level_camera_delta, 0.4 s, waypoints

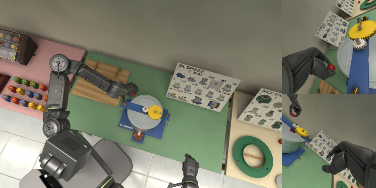R 248 907 5, 9 94 33, 26 -34 90, 15, tips 12 20 104, 13 59 106, 5 37 62, -8 34 55, -18 33 50. L -14 988 378, 0 100 1, -84 1 -54, 8, tips 13 -24 104, 13 -53 105, 5 -38 52, -9 -35 48, -18 -35 43. Base. Camera 2055, 3 93 36, 100 -3 0

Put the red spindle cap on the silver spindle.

R500500500t500500500i501500500m500500499r500500500l500500499 L569460422499509500492t501488497i502512496m500500500r500500500l501501501 B500500500
